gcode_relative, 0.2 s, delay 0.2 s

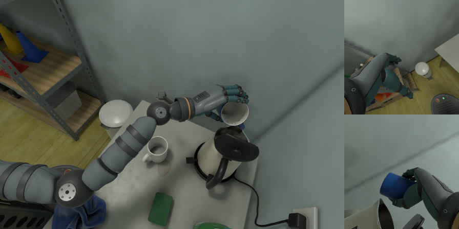R 528 -694 301, 32 -76 -56, 68 -23 69, 70, tips 16 6 124, 21 91 125, 4 92 125, -13 91 122, -29 90 109. L 318 -64 502, 0 0 -100, -100 0 0, 96, tips 15 12 123, 21 -106 124, 4 -106 125, -13 -107 122, -28 -104 102. Camera 174 -644 707, 51 19 -84, 44 -89 7

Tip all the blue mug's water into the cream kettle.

T1 G91 G1 X1.2 Y30.5 Z-0.5 A-4.8 B10.6 C1.2 S55.0
